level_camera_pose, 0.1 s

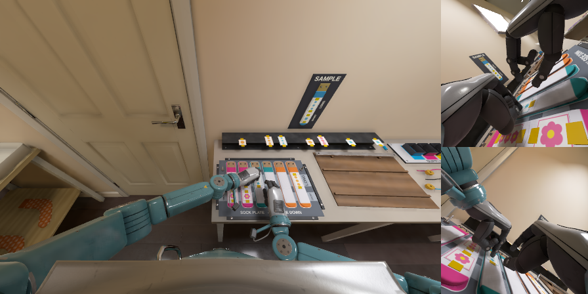R 188 573 265, 0 65 76, 12 -76 64, 10, tips 15 29 125, 16 64 125, 7 44 74. L 167 606 322, 51 81 30, -70 59 -41, 0, tips 21 -43 81, 18 -44 123, 6 -44 75. Base. Head 0 50. Camera 626, 0 77 64, 100 0 0
R547643316500565576512424564010t500500500i500500500m500500500 L542651331551581530430559459000t500500500i500500500m500500500 B500500500 E500500

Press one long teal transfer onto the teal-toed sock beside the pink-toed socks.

R548643316500565576512424564010 L542652330551581529430559459000t500499500i500498501
